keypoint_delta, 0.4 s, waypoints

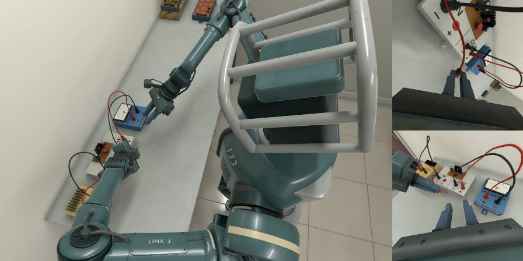R -229 742 504, -68 67 -32, -43 -1 90, 26. L -292 798 383, -12 78 62, -32 -62 72, 12. Base. Camera 909, -5 86 51, 100 5 0

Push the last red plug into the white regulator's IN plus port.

R500500500 L506501500435503467417486480 B500500500
